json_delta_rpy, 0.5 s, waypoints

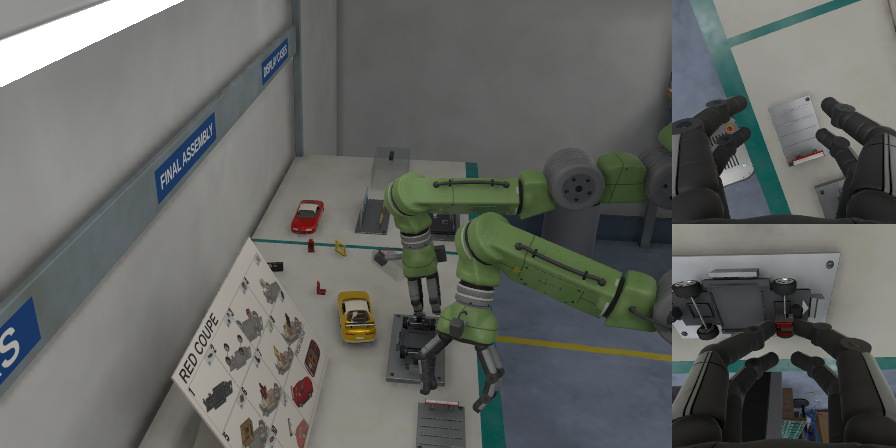R 560 -167 75, -20 0 -98, 0 -100 1, 14, tips 18 -14 147, 18 16 146, -18 14 146, -18 -14 146. L 515 160 121, 13 35 -93, 93 -36 -1, 72, tips 18 44 147, 18 -44 147, -18 -44 147, -18 44 147. Base. Camera 588 1095 875, 12 -89 -44, -99 -13 0

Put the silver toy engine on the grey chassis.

{"right": {"position": {"x": 0.3, "y": 2.2, "z": -5.2}, "rotation": {"roll": 0.1, "pitch": -0.3, "yaw": -0.7}, "grip": 0.00, "thumb": {"thumb_x": 0.0, "thumb_y": 2.3, "thumb_z": -0.4}, "index": {"index_x": 0.0, "index_y": -2.5, "index_z": -0.9}, "middle": {"middle_x": 0.0, "middle_y": 0.1, "middle_z": 0.0}, "ring": {"ring_x": 0.0, "ring_y": -0.1, "ring_z": 0.0}}, "left": {"position": {"x": -0.2, "y": -1.1, "z": 0.3}, "rotation": {"roll": 0.1, "pitch": 0.0, "yaw": 0.0}, "thumb": {"thumb_x": 0.0, "thumb_y": 0.7, "thumb_z": 0.0}, "index": {"index_x": 0.0, "index_y": -0.4, "index_z": 0.0}, "middle": {"middle_x": 0.0, "middle_y": -0.4, "middle_z": 0.0}, "ring": {"ring_x": 0.0, "ring_y": 0.4, "ring_z": 0.0}}, "base": {"forward": -0.1, "left": 0.1, "turn_left": 0.0}}
